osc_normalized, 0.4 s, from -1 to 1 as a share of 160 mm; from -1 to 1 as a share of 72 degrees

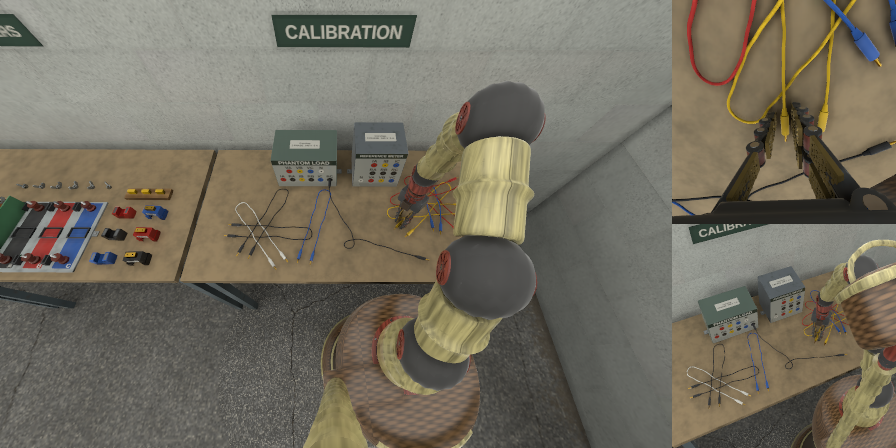R 505 -129 22, -6 6 -100, -77 -63 1, 21. Base. Camera 43 183 925, 46 -5 -88, -10 -100 0

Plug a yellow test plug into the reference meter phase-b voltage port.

[0.033, -0.044, -0.002, 0.000, 0.000, 0.000, 0.69, 0.000, 0.000, 0.000]
